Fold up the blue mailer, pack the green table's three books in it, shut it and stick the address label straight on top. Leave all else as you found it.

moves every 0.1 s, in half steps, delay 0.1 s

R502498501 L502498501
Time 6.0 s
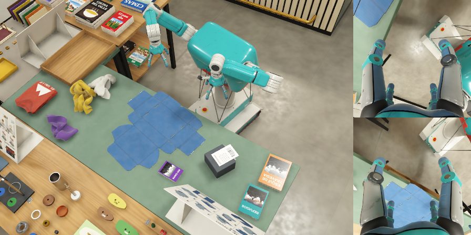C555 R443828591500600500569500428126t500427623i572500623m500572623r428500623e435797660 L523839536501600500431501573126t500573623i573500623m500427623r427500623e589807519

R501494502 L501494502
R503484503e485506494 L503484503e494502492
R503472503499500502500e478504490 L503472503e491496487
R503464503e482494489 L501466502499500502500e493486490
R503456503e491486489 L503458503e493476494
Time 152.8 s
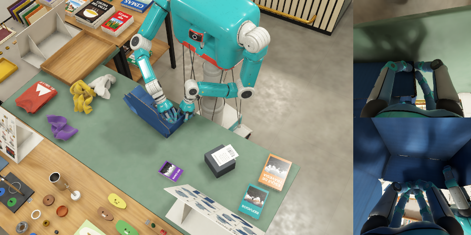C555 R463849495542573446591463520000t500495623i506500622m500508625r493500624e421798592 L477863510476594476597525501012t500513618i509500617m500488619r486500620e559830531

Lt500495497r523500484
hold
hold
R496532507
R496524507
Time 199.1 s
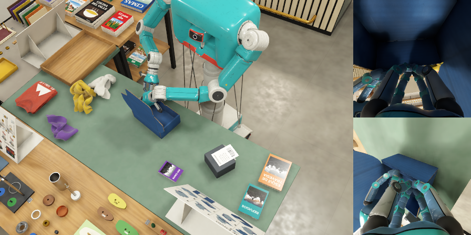C555 R428849541478575438596529501002t500493624i505500624m500508624r494500625e420815644 L418850532441573534491536407000t500505624i504500622m500493624r495500624e521814515

R498520501t500506497 Lt500475481i470500475m500535470r533500471
R498518501i496500497 Lt500479485i474500481m500530477r528500478
R498516501i497500498m500493496r508500495 Lt500483489i479500487m500525483r523500484
Rt500505496 Lt500482488i478500485m500526482r524500482
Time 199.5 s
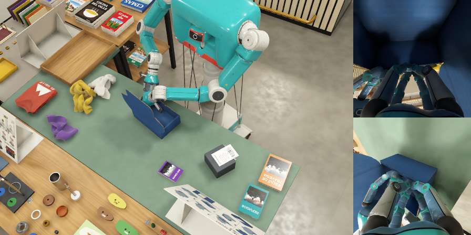C555 R428850542478575438596529500004t500492624i503500622m500509624r493500625e421815645 L418850532441573534491536407000t500505624i505500622m500494624r494500624e521814515

Lt500481488i477500484m500527481r526500481
Lt500480487i476500483m500528480r527500480
Ri498500499r508500496 Lt500479486i475500481m500529478r528500478
Rt500505498 Lt500479485i474500480m500530477r529500477
Ri499500499 Lt500478484i473500479m500531476r530500476
Rm500494497 L505542495t500477484i472500478m500532475r531500475
R498508501t500504497m500494496r508500496 L505532495t500476483i471500476m500533473r531500473
R498500501 L503520497t500476482i470500475m500534472r532500472
R496494501r507500496 L501506498t500475481i469500474m500535470r533500471
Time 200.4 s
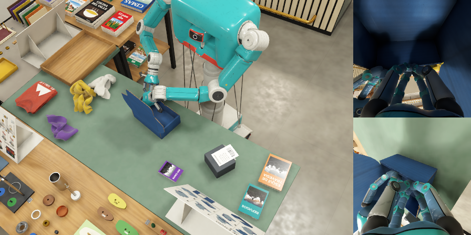C555 R428850542478575438596528501005t500491624i502500621m500509624r493500624e421815645 L418850532442574534491536407000t500505624i505500622m500494624r494500624e521814515

R495488503m500494497 L502494499t500474480i468500473m500535469r534500470
R499472512502500499500 L508474492495500495500m500535469
R502460521507500498500i497500498 L519456485493500494500t500475481i469500473r533500470
R489466526516504494500t500501499i501500499m500497498r503500498e480484497 L536462477489500487500t500481486i476500481m500527478r526500479
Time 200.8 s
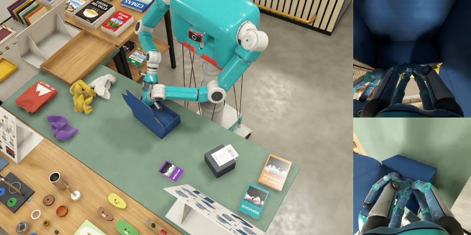C555 R427847543479577439596527501005t500491623i505500622m500509623r494500624e419814645 L419848532445577533493535407000t500505624i505500622m500494624r494500624e521813514

R474480526525506491500t500496500i506500500m500502499r497500499e475480485 L550478470484500477500t500493495i490500494m500511492r511500492e506496479
R468486526532504488500t500487500i516500501m500511500r487500500 L555486466479500471500t500506499i506500501m500495499r495500499e504494478
R468488526533504486500t500492500i510500501m500506500r492500500 L557486468479502471500t500503499i504500501m500497499r497500499
R468486526532506488500t500488500i515500501m500512500r486500500 L557486466479502471500t500509500i509500501m500492500r491500500
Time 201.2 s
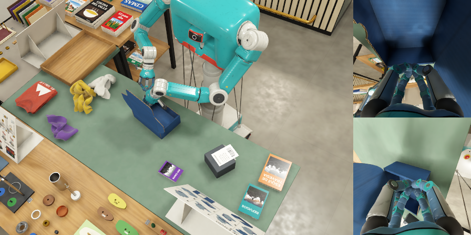C555 R423842549483587454598521502011t500487623i510500622m500511623r491500623e414809642 L429842525457587523497524403001t500507624i506500622m500493624r493500623e522812509

R468486526532506488500t500496500i507500500m500506500r493500500 L559486467479500469500t500503500i504500500m500497500r496500500
R468488526532506488500t500489500i512500500m500512500r487500500 L564486464481500470500t500509500i509500500m500491500r491500500
R468488526532506488500t500496500i505500500m500506500r494500500 L567486461481500472500t500503500i504500500m500496500r497500500
R468488526532504488500t500489500i512500500m500512500r488500500 L575490455484500477500t500509500i510500500m500490500r491500500
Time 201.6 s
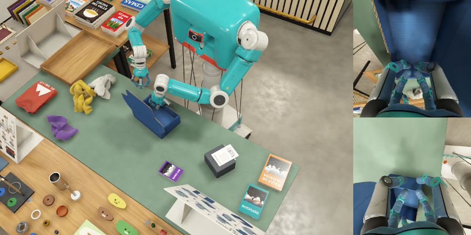C555 R416840555490597477599511502031t500477623i522500623m500521623r479500623e407803637 L443840517478597509500509400013t500513623i513500623m500487623r487500623e523810503

R470488525530504488500m500509500r490500500 L580492450487500480500t500503500i504500500m500496500r496500500e540490447
R484492514519504493500r492500500e485478486 L583496446492500485500t500509500i510500500m500491500r490500500e555478424
Ri503500500 L582496444496500491500t500503500i504500500m500497500r496500500e565468414
R501498502502500501500 L582496444500500494500t500509500i509500500m500491500r491500500e573462417
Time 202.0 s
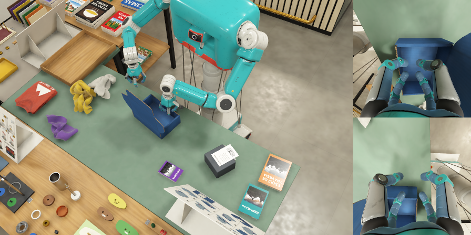C555 R410838560498600497600502501052t500467623i533500623m500532623r468500623e403798633 L460839506492600499501499400028t500521623i520500623m500480623r480500623e532807491

L582496446499500496500t500503500i504500500m500496500r496500500e576452422
Rt500501500 L582498446497500495500t500509500i509500500m500490500r491500500e578446428
L576498451499500496500m500493500e574460452
R500498500 L548498470501500496500
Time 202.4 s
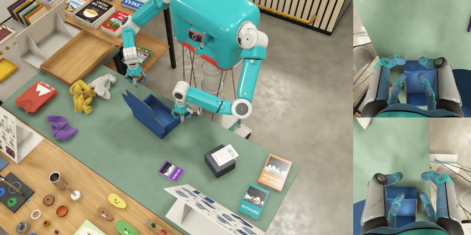C555 R410838560498600498600502501054t500466623i534500623m500533623r467500623e403797632 L478839494496600497501497400042t500528623i527500623m500473623r473500623e548797474

L517498490501500498500
hold
hold
hold
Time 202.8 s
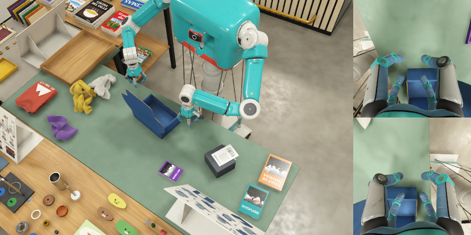C555 R410838560498600498600503501053t500467623i534500623m500533623r467500623e403797632 L484839490498600497501497400052t500533623i533500623m500467623r467500623e555795471

hold
R503496503
R505496504
hold
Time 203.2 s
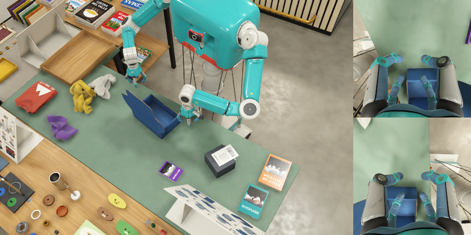C555 R410838560497600498600503501053t500467623i534500623m500533623r467500623e403797632 L484839490498600497501497400053t500533623i533500623m500467623r467500623e554795471

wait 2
Lt500504501i504500501m500496501r496500501
Lt500523502i523500502m500477502r477500502
Lt500550494i550500494m500450494r449500494
Lt500560482i564500479m500436479r436500479
